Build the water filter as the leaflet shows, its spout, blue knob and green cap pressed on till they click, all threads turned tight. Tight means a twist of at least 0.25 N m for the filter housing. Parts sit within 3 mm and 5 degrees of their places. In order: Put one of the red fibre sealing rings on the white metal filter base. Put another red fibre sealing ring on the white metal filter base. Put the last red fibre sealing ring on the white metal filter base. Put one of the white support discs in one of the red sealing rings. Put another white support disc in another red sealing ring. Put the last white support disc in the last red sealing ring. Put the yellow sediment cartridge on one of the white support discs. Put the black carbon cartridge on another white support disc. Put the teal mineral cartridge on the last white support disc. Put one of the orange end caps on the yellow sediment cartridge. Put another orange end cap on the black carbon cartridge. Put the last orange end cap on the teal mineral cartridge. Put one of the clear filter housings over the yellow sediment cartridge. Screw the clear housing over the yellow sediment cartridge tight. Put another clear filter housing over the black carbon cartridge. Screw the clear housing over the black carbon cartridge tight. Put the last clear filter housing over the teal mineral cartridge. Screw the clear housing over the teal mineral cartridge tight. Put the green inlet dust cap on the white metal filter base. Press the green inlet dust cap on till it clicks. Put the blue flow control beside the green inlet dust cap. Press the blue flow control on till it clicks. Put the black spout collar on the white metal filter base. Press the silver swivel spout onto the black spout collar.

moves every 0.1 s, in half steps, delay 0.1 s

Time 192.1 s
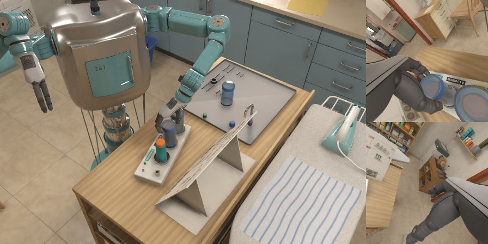C546 R396673452500600500542500409096t515488623i521606624m504606625e331673477 L488747491501600501581498558064t515493624i524413626m506414626e539683564

L500500502500428500500e501458514
Re500498500 L497498504500432502500e504494513
Re500498500 L500500502500432502500e507520507
L500502498500424500500
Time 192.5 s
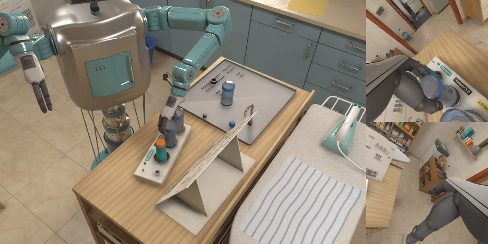C546 R395673452500600500542500409096t515488623i521606624m504606625e331673477 L488747491500600502542498591064t515493624i524413626m506414626e540676567

L503502496500414500500
L501498496498404500500
L498498498498396500500e471508438
L498500498498390500500
